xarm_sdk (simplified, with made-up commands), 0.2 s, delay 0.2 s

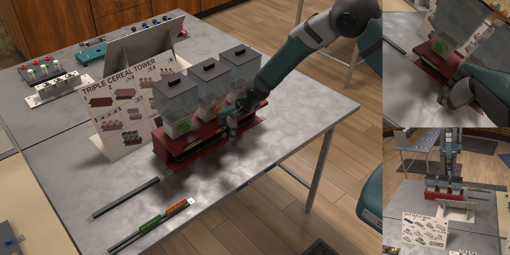R 616 134 952, -16 14 -98, 98 -3 -17, 7, tips 15 31 124, 15 62 126, 7 44 74. Base. Camera -35 798 1811, 59 -46 -66, -64 -77 -4
arm.set_servo_cartesian([615.9, 133.5, 952.0, -170.1, -7.5, 86.7])
arm.set_gripper_position(58)
arm.move_thumb(14.9, 31.4, 124.2)
arm.move_index(15.2, 62.0, 125.8)
arm.move_middle(6.5, 43.9, 74.0)
base.move(0.0, 0.0, 0.0)

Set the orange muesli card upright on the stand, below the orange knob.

arm.set_servo_cartesian([602.4, 248.4, 941.4, -162.4, -9.8, 85.5])
arm.move_thumb(15.1, 31.7, 125.0)
arm.move_index(14.9, 62.1, 125.8)
arm.move_middle(5.7, 43.1, 74.1)
base.move(-0.1, 0.0, 0.0)
